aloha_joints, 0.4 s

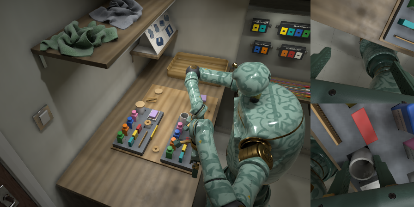R joints 103 16 -95 124 -124 104 8, 342 -17 65, 0 -1 -100, 93 -38 0, 41. L joints 145 70 -101 139 164 -121 112, 318 266 230, 0 0 -100, 0 -100 0, 110. Torso joints 238. Base. Camera 328 828 1058, 20 -72 -67, -97 -25 -3
[2.527, 1.215, -1.754, 2.430, 2.855, -2.119, 1.960, 1.00, 1.799, 0.272, -1.659, 2.162, -2.171, 1.811, 0.141, 0.37, 0.238, 0.000, 0.000, 0.000]

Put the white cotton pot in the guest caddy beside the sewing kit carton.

[2.527, 1.215, -1.754, 2.429, 2.855, -2.119, 1.960, 1.00, 1.784, 0.273, -1.675, 2.162, -2.188, 1.798, 0.148, 0.34, 0.238, 0.000, 0.000, 0.000]
